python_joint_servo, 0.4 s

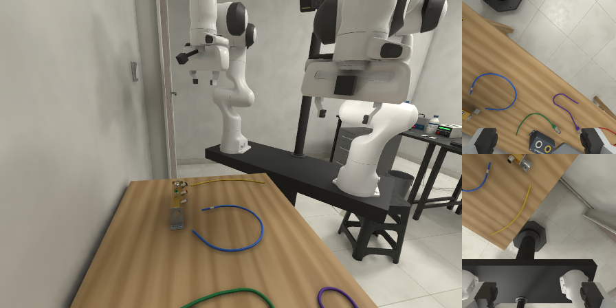R joints 21 -10 6 115 1 75 26, 512 -130 372, 0 0 -100, 0 -100 0, 80. L joints 1 -14 1 127 0 67 1, 538 346 321, 0 0 -100, 0 100 0, 80. Camera 1062 452 393, -73 -59 -35, -64 77 4
right.servo_j([0.362, -0.175, 0.101, 2.007, 0.018, 1.308, 0.456])
right.gripper.move(0.080)
left.servo_j([0.009, -0.243, 0.018, 2.210, 0.005, 1.175, 0.025])
left.gripper.move(0.080)

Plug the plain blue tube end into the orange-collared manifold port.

left.servo_j([0.018, -0.224, 0.017, 2.202, -0.006, 1.174, -0.034])
left.gripper.move(0.040)
